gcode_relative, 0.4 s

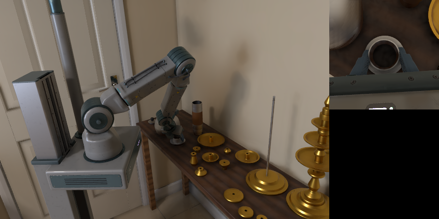R 328 406 32, 23 51 -83, 92 -40 0, 56. Base. Camera 416 -881 776, -10 91 -40, 99 8 -8

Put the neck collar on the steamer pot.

G91 G1 X-2.2 Y-0.4 Z38.1 A0.0 B0.0 C0.0 S40.7
